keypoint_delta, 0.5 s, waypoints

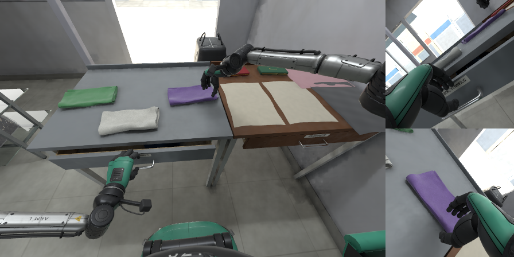R 79 374 532, -4 100 4, -55 -6 83, 46, tips 15 16 124, 21 77 125, 4 78 125, -12 78 122, -27 80 109. L -212 496 230, -3 83 56, 5 56 -83, 29, tips 15 -25 124, 21 -69 125, 4 -69 125, -13 -70 122, -28 -72 109. Base. Head -5 42. Camera 1265, 1 77 63, 100 -1 0

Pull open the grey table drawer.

R500500500503499497497499504t500500500i500500500m500500500r500500499l500501500 L503560502497500499494494506t500500500i500499500m500500500l500500500 B500500500 E500501
